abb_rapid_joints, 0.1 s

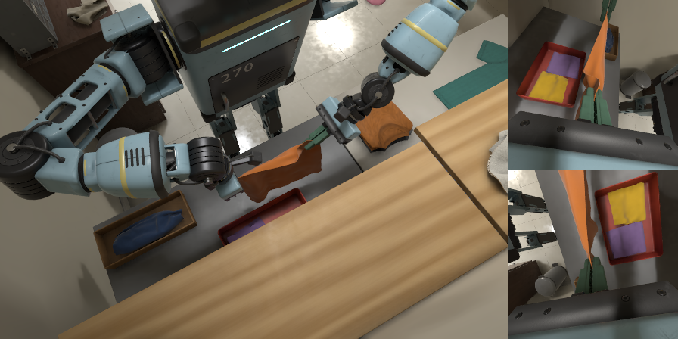R joints 125 55 -111 130 106 -72 -19, 333 -194 306, -5 17 -98, 100 -2 -6, 2. L joints 141 28 -146 129 37 13 59, 333 29 300, -5 -77 -64, -100 1 6, 2. Torso joints 499. Base. Camera 610 -234 1045, -35 13 -93, 47 88 -6
T_ROB_R: MoveAbsJ [125.4,55.3,-110.9,130.1,105.6,-72.1,-18.5], vmax, fine, tool0;
T_ROB_R: g_MoveTo 2.0;
T_ROB_L: MoveAbsJ [141.0,28.2,-146.3,128.8,36.6,12.7,58.8], vmax, fine, tool0;
T_ROB_L: g_MoveTo 1.9;
Set_torso [499.2];
Set_base [0.0,0.0,0.0];

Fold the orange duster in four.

T_ROB_R: MoveAbsJ [123.9,55.2,-111.6,129.8,104.2,-71.5,-18.8], vmax, fine, tool0;
T_ROB_R: g_MoveTo 3.0;
T_ROB_L: MoveAbsJ [138.2,28.4,-145.9,128.1,36.2,11.7,57.7], vmax, fine, tool0;
T_ROB_L: g_MoveTo 3.0;
Set_base [0.1,0.0,0.0];
